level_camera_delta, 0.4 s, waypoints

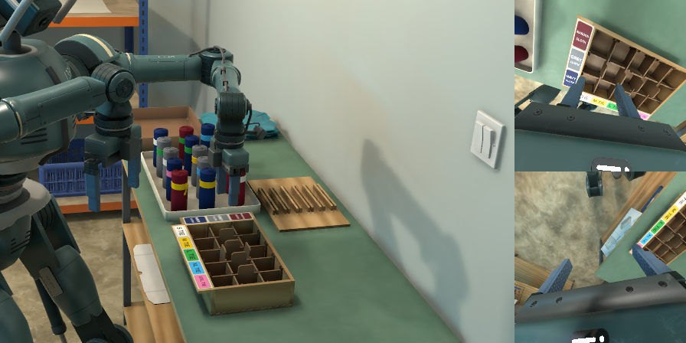R -225 630 1314, 0 100 0, 45 0 89, 110. L -22 763 1612, 0 100 0, 44 0 -90, 54. Base. Camera 921, 2 40 92, 100 -6 0

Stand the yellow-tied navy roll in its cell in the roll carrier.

R500500500 L500500500 B532439591
